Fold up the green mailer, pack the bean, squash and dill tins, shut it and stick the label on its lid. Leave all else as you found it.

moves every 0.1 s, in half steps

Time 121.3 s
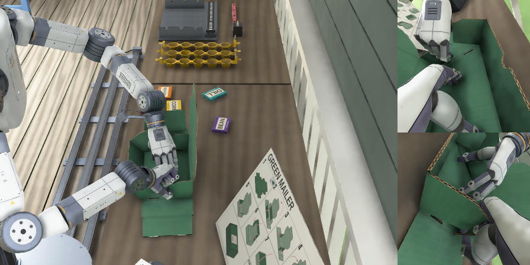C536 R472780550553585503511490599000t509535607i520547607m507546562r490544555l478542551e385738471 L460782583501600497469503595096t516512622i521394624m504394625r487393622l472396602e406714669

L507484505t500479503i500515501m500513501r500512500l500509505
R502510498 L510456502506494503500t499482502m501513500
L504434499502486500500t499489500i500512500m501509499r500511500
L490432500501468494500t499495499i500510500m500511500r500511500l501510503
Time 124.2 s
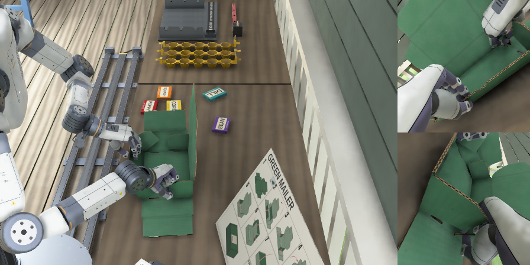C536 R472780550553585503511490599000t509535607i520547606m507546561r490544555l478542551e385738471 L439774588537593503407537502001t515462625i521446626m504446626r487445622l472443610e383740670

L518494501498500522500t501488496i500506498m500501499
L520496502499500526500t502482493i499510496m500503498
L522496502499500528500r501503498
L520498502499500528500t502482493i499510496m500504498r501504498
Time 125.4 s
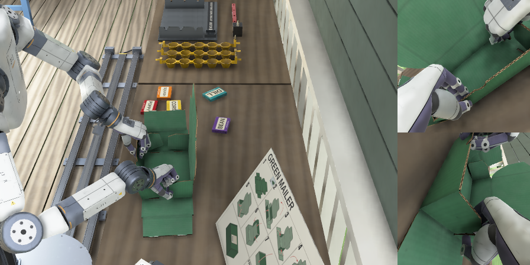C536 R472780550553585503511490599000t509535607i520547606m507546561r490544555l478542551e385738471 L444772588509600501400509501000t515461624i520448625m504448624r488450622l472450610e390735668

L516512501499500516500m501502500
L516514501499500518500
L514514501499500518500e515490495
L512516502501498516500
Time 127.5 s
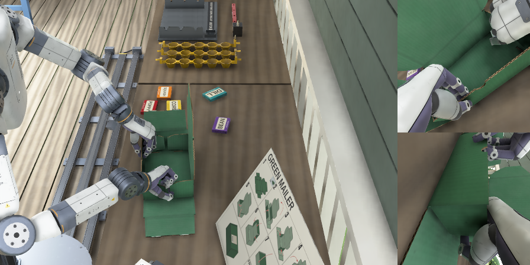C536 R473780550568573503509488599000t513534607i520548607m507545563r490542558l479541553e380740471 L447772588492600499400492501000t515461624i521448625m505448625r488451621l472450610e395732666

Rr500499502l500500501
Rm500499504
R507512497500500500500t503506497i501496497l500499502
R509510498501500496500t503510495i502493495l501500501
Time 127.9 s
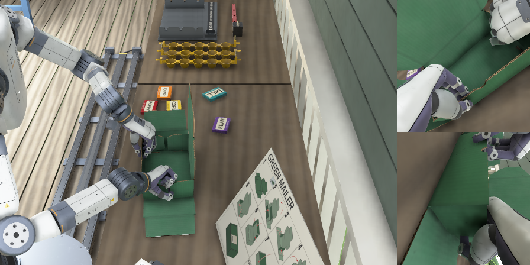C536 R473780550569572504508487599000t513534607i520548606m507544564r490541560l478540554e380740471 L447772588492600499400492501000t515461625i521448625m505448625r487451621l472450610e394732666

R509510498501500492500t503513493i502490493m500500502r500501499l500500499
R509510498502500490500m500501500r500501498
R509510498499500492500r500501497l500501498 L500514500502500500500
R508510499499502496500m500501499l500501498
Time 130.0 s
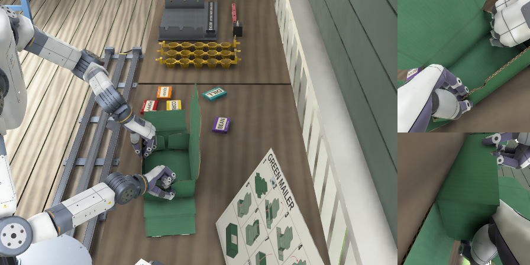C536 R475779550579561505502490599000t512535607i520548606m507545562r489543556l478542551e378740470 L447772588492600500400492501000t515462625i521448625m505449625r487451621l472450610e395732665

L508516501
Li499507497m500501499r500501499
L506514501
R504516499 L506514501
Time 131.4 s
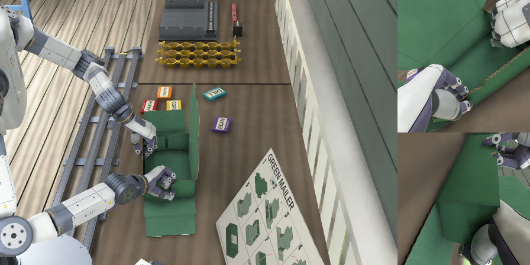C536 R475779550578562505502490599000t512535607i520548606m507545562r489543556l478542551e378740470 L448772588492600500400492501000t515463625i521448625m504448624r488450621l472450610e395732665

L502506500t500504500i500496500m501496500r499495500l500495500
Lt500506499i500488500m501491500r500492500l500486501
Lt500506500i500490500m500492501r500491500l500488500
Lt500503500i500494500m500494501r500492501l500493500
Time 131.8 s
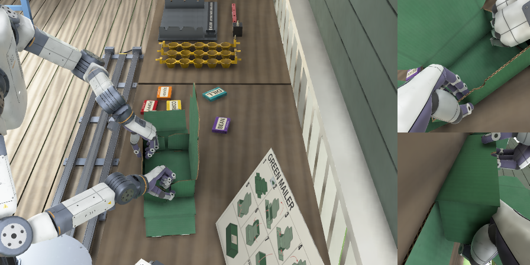C536 R474779550578562505502490599000t512535607i520548606m507545562r489543556l478542551e378740470 L448772589492600500400492501013t515468625i521439625m504441624r488443621l472439610e395733665

Ll501496499
Lt500499500
hold
hold
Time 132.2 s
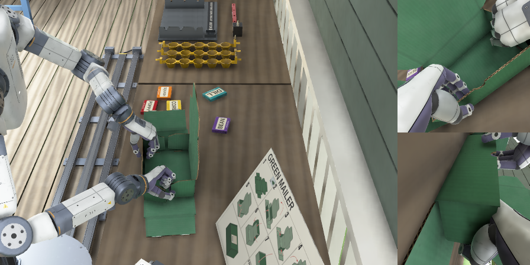C536 R474779550578562505502490599000t512535607i520548606m507545562r489543556l478542551e378740470 L448772589492600500400492501015t515469625i521438625m504439625r487438622l473435609e395733665

hold
hold
L504504501
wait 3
L504464499t500511500i500489500m500488500r500490500l500489500
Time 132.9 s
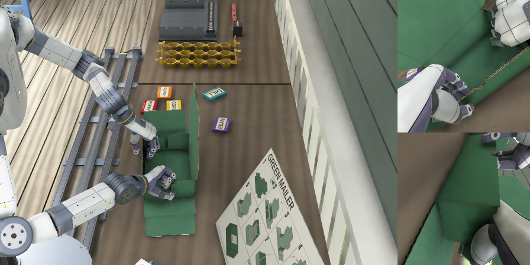C536 R474779550578562505502490599000t512535607i520548606m507545562r489543556l478542551e378740470 L448773589492600500400492501015t515469625i521438625m504439625r487438622l473435609e395733665

L504428501500504500500t500518500i500482500m500485500r500483500l500487500
L507420507498518498500m500485500l500487500
L509440520496534497500m500490500r500489500l500491500
L511454530493550495500l500494500e491458572
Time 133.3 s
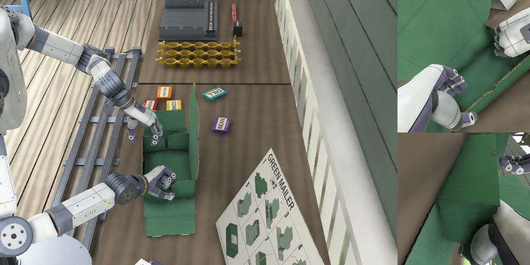C536 R474779550578562505502490599000t512535607i520548606m507545562r489543556l478542551e378740470 L449758590493600500401494513049t515485625i521421625m504422625r487422622l473421609e397727670

L512464537491562494500
L511472543491566492500
L512476545489566492500
L515478552489568492500
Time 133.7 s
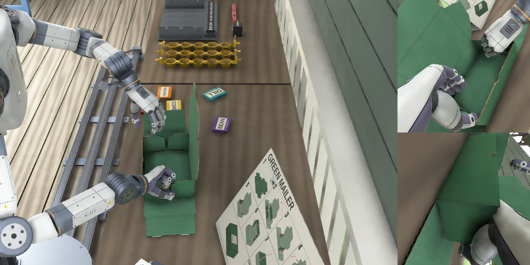C536 R474779550578562505502490599000t512535607i520548606m507545562r489543556l478542551e378740470 L450751599498600496417501556052t515487625i521420625m504420625r487419622l473417609e392718686

L515480560487568492500
L520484569485566491500
L521490575485564491500
L522494579484564489500
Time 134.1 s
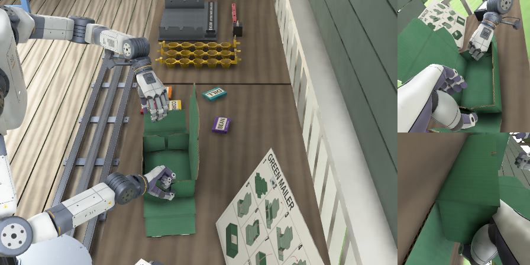C536 R474779550578562505502490599000t512535607i520548606m507545562r489543556l478542551e378740470 L453747612501599487453512588052t515487625i521420625m504420625r487419622l473417609e386711696

L520496581482564489500
L514506590477552490500
L508520599471538491500
L501542594467520492500
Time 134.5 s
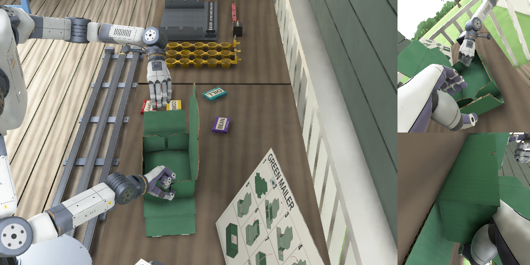C536 R474779550578562505502490599000t512535607i520548606m507545562r489543556l478542551e378740470 L456747628501596473487527595052t515487625i521420625m504420625r487419622l473417609e382713698

L498562575466508496500
L498580542470502499500
L499590514472500499500
L502564500482500499500
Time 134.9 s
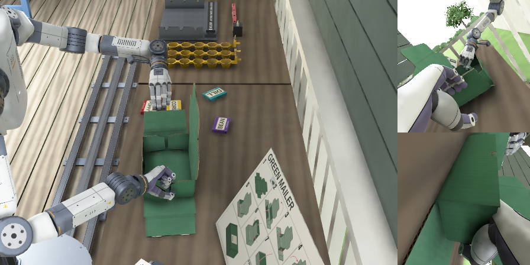C536 R474779551578562505502490599000t512535607i520548606m507545562r489543556l478542551e378740470 L455762641502586448494552585052t515487625i521420625m504420625r487419622l473417609e378723694

L502526498
hold
hold
L501502484e500496502
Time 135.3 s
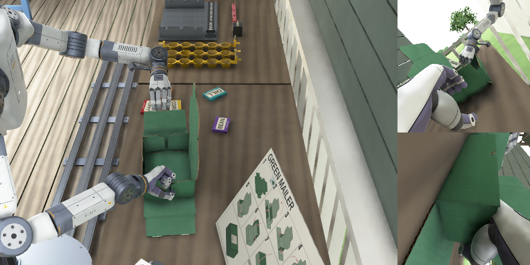C536 R474779550578562505502490599000t512535607i520548606m507545562r489543556l478542551e378740470 L455765640503584446494554584052t515487625i521420625m504420625r487419622l473417609e378725692

L502498466502498500500
L504488446
L506478432
L508480424
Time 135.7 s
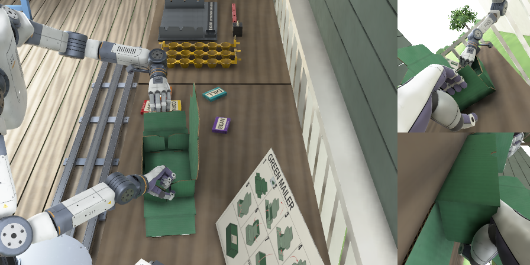C536 R474779550578562505502490599000t512535607i520548606m507545562r489543556l478542551e378740470 L455763630503584447493554584052t515487625i521420625m504420625r487419622l473417609e378725691

L508490424
L508502424e518508479
L507512426504500501500e520506479
L508516432518500501500
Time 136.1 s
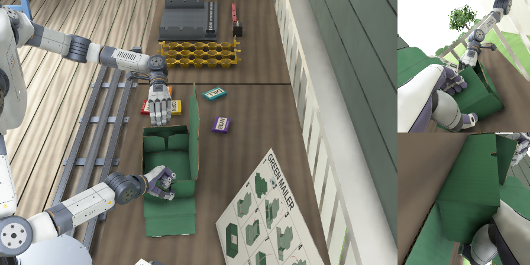C536 R474779551578562505502490599000t512535607i520548606m507545562r489543556l478542551e378740470 L457762615503585447493553585051t515487625i521420625m504420625r487419622l473417609e382727687

L507520438532500502500
L506522446538500503500
L506526458538500503500
L505522472534500502500
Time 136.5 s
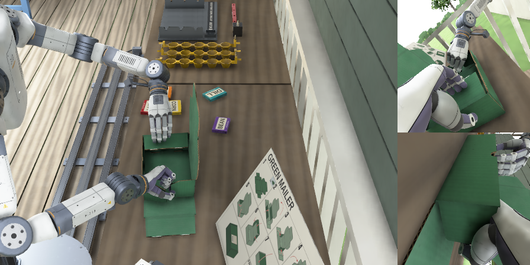C536 R474779550578562505502490599000t512535607i520548606m507545562r489543556l478542551e378740470 L457767604501595470493530595051t515487625i521420625m504420625r487419622l473417609e390723684

L504516487528500501500
L503510494516500501500
L502506500506500501500
hold
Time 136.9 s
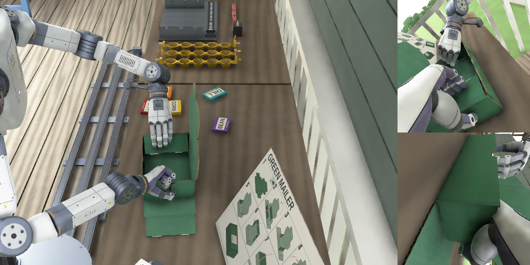C536 R474780550578562505502490599000t512535607i520548606m507545562r489543556l478542551e378740470 L457769603501599483492517598051t515487625i521420625m504420625r487419622l473417609e393720682

hold
L503514494516500503500t500493499i500505500m500504500r500505500l500504500
L501524492532500504500t500493500m500505500
L501528494536500503500m500501500r500505500l500504500e536472480
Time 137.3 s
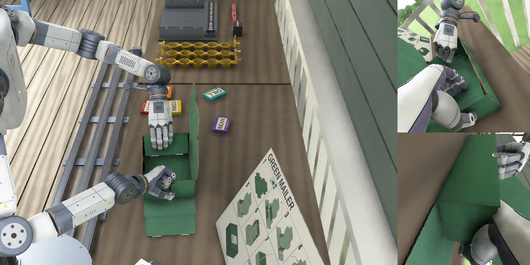C536 R474780551578562505502490599000t512535607i520548606m507545562r489543556l478542551e378740470 L457770603500600490492510599047t515484624i521422625m504421625r487421622l473419609e396718681

L502530498530500503500t500501500i500504500m500498500r500505500l500504500
L502530500522500502500t500494499m500501500r500505500l500505500
L502528502518500501500t500493499
L503524507512502502500i500502500m500504500l500503500
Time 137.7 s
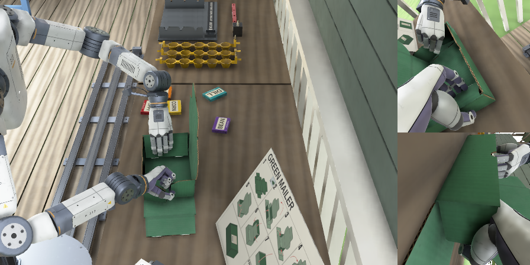C536 R474780550578562505502490599000t512535607i520548606m507545562r489543556l478542551e378740470 L457776604499599511492489599040t515480624i521427625m504423625r487428622l473425609e401715677

L503522507506502501500i500503500m500503500r500502500l500503500
L501516506t500495500i500504500m500503500r500502500
L501512506496498499500i500505500m500503500r500503500l500503500
L502506509488498500500t500496500m500503500r500503500
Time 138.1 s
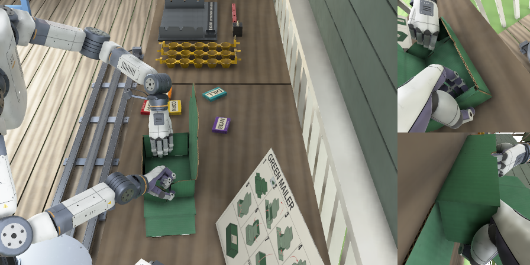C536 R474780550578562505502490599000t512535607i520548606m507545562r489543556l478542551e378740470 L457779605499599513492487599032t515475624i520430625m504426625r487430622l472428609e400716677

L502504509480500500500t500495499i500505499m500504500r500503500l500503500
L502502509478500500500t501493499r500504500l500503500
L502500511476500498500t501493499i500505499m500503500r500502499l500503500
L502500511476500498500t501493498i500506499m500503499r500503499l500503500
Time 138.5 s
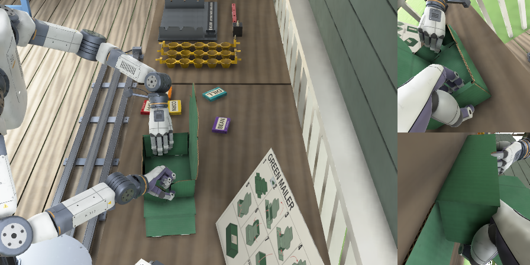C536 R474780550578562505502490599000t512535607i520548606m507545562r489543556l478542551e378740470 L457779606499600498493502600025t515471624i520431625m504430625r487432622l472432609e395720680

L502500511476500498500t500493498i500507499m500503499
L502498511478500498500t500492498i500509498m500504499l500502500
L502498509482500499500r501504499
L502498509488500500500t501492498i500510498m500505499
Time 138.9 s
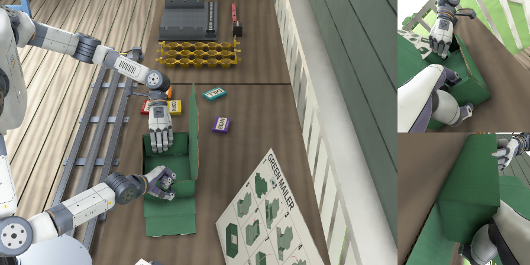C536 R475780550578562505502490599000t512535607i520548606m507545562r489543556l478542551e378740470 L457779607501599483493517598021t515468623i521432625m504431625r487432622l472434609e391723682

L502500509t501491498i500511498m500505499l500502500
L504500509t501490497i500512497m500506498
Lt500488496i499513496m500506498r500505499
Lt500487496i499514496m500507498l501503499
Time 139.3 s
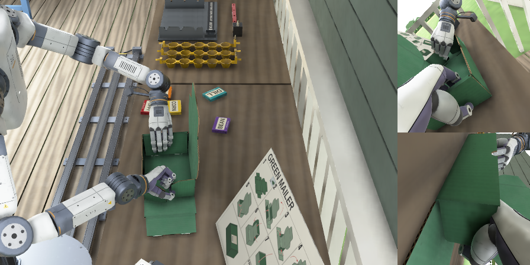C536 R475780550578562505502490599000t512535607i520549606m507545562r489543556l478542551e378740470 L457779607500598479493521598020t516467623i521432626m504432625r488433622l472434610e390724682

L503500507t501486496i499515496
Lt501485496r500505498
Lt501484495i500515496m501507498r500505498l500502500
Lt501482494i500517495m501508497
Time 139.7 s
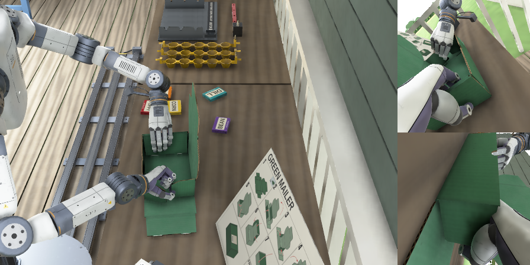C536 R475780550578562504502490599000t512535607i520549606m507545562r489543556l478542551e378740470 L457779608500598479493520598018t516467623i521434626m504433625r487434621l472435609e390724682

L504500503498498500500t501481493m500508497
L504498499490498500500t501480493i499517495m500508498l501502500
L505498497486498499500
Lt502478492i499516495m500507498l500503499
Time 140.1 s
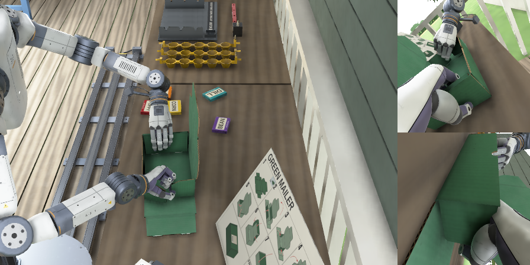C536 R475780551578562504502490599000t512535607i520549606m507545562r489543556l478542551e378740470 L457778608501597474492526596013t515466623i521438625m504437625r487436620l473436609e389725682

L503498494t502476491r501502500
Lt503475490i500515495m500506498r501502500
Lt503474489i500515494r500501500
L501500492t503474488m501505498r500502500l501502500
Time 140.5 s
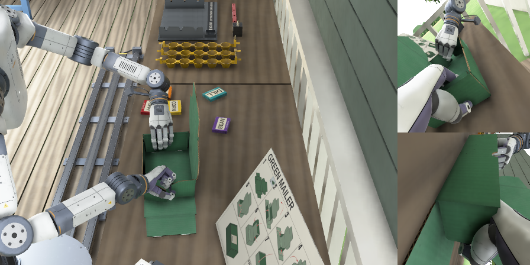C536 R475780551578562505502490599000t512535607i520549606m507545562r489543556l478542551e378740470 L457778608501596473492527596006t515462623i521442624m504441624r488438620l472437609e388726683

L501500496492500501500t503473488i499515494m500506498l501503500
L500502502484500499500t503473488i498515494m500506498
L501502504484500499500t503473487i498516494r500502500
R502516498 Lt504471486i499516493l501504499
